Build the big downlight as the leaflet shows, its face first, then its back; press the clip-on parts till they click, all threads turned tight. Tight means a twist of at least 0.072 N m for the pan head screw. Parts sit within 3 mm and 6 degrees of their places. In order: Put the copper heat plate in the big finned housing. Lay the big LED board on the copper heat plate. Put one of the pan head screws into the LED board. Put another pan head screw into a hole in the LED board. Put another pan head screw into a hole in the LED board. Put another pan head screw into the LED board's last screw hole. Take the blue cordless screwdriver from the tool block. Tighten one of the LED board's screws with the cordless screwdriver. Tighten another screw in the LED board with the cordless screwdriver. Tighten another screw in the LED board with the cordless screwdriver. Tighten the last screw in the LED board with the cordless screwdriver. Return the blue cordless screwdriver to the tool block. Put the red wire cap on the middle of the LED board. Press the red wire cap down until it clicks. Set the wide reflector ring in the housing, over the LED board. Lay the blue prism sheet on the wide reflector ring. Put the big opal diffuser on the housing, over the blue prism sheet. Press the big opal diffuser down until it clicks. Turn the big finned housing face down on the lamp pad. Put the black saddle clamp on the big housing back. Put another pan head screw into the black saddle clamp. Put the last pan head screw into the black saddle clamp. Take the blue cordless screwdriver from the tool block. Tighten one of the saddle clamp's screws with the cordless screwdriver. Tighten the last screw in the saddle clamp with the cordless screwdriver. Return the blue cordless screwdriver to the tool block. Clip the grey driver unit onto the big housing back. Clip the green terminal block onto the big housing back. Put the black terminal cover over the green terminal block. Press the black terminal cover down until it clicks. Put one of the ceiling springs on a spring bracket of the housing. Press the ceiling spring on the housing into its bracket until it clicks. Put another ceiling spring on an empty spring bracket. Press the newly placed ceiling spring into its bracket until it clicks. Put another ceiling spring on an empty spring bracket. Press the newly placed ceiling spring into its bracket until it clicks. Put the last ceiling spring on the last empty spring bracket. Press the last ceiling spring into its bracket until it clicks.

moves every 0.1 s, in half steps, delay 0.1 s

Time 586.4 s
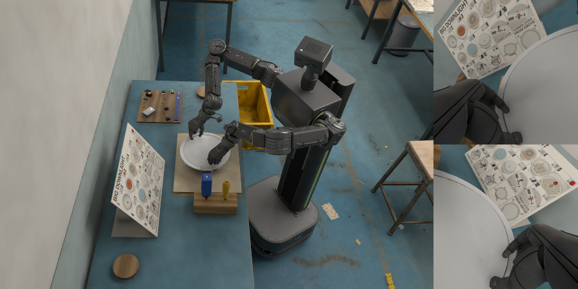C546 R488825570500600499414500448019t512518604i513561605m506537562r492533555l482533550e511757654 L512825531499600500586501551019t513482604i513438605m505464563r492466555l482467550e567742488

hold
R503510500t500501500
Ri500499500r500500499l500500499
Rm500500499
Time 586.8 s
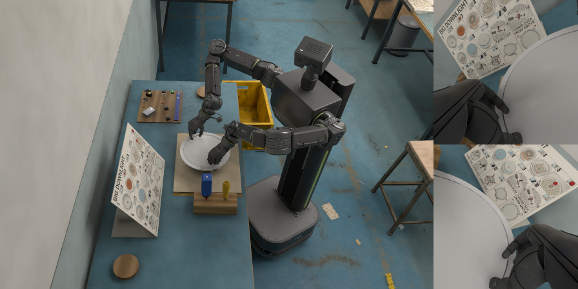C546 R488825570499600499414499448019t512517604i513561605m506537562r492533555l482533550e511757654 L512825531499600500586501551019t513483604i512439605m505464563r492466555l482467550e567742488

hold
R500510500
Li500499500
hold
Lt500504500i500496500
R501508501t501500500i500501500 L501506499t500506500i500495500
R503504500t500498500i500503500m500500501r500500501l500500501 L501504499t500507500i500494500
R503498500t500496500i500505500 L501498499t499508500i499493500
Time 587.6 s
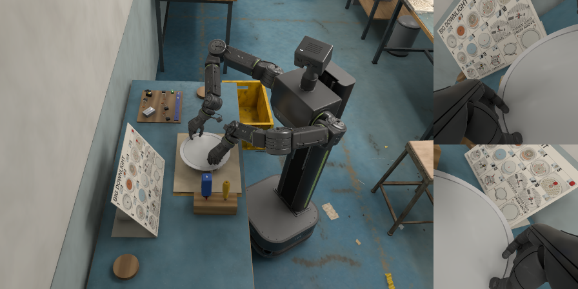C546 R488825570500600499414500448019t512517604i513561605m506537561r492533555l482533549e511757654 L512825531500600500586500551021t513484604i513438605m505464563r492466555l482467550e567742488

R503492500 L501492499t499507501
R503484500t500496501i500506501 L503484500i499494501
R503476500499500499500 L507474496t500499500i500499500
R501474504489500492500i500501500 L524462476500504500500t501496500i501502500
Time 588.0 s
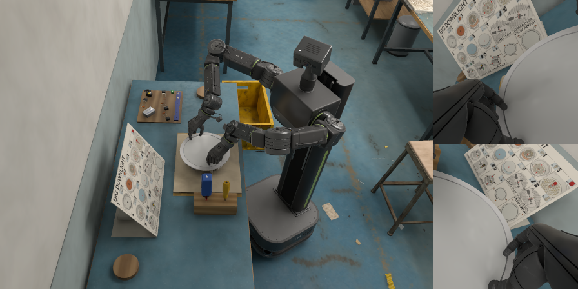C546 R488824570500600500414500448026t512512605i513566606m506537562r492533555l482533550e512756655 L511824531500600500586500551031t512491605i512431605m505464563r492466555l482467550e568741488

R496476507477498483500i500499500 L542454449500508500500i501504500e551460449
R490482513469498477500t500501500 L561452425500512500500e575454428
R486486517465498476500 L573454409500516500500t500499500e596456415
R482492521463498475500 L580456402500516500500e613464409
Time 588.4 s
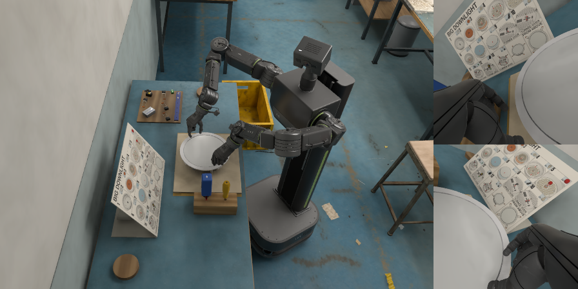C546 R486820572512598485415502447026t512513605i513566606m506537562r492533555l482533550e517758663 L520816521500600500589500546025t513487605i513434605m505464563r492466555l482467550e579734477

R480496523463498475500 L583458399500516500500e626472411
R479500521463498475500 L583460399501516499500e637484416
R479504521460498475500 L583462399500518497500e651514413
R479508521460498475500 L583464399500518497500e664546415
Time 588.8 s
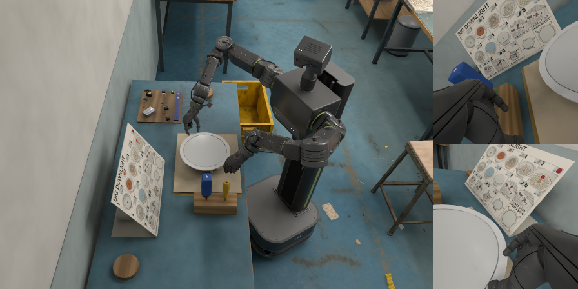C546 R483820575527590465416503445025t512513605i513566606m506537562r492533555l482533550e522761669 L533809504499600500593500537025t513487605i513435605m505464563r492466555l482467550e601731462

R479510521462498476500 L585464398499516499500e674564425
R479512521463498475500 L586464397499516499500e675572446
R480516520463498475500 L585464398499516499500
R482518518463500475500 L585464398499516499500e667578486
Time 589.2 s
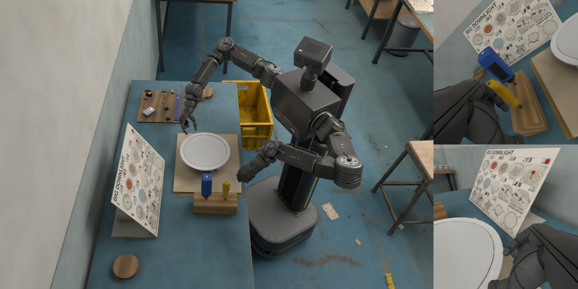C546 R480822578540575447418504443025t512513605i513566606m506537562r492533555l482533550e524764671 L547803487500600500596500528025t513487605i513435605m505464563r492466555l482467550e631742451

R483520517462500476500 L582466401500516500500
R487518513465500479500e496538490 L575468408500516500500
R490516507467498482500e500554492 L568472418500514497500
R493516507472498483500e507568496 L559474426500512497500
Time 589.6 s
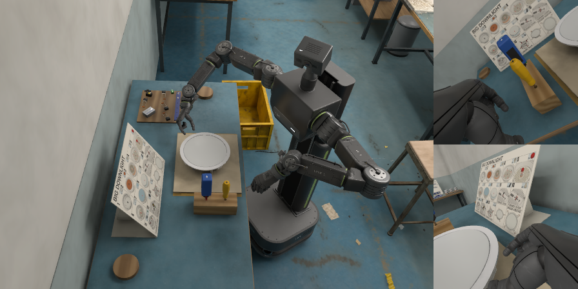C546 R478825579549557434419503442025t512513605i513566606m506537562r492533555l482533550e523770670 L559797471500600500598500519025t513487605i513435605m505464563r492466555l482467550e654754453

R493522510472498480500e510580493 L558474428499512499500
R494526511469500477500e514592489 L559476429499512499500
R494528511465500476500e520600483 L552478439500510500500
R496528510463500475500e521602476 L540482452
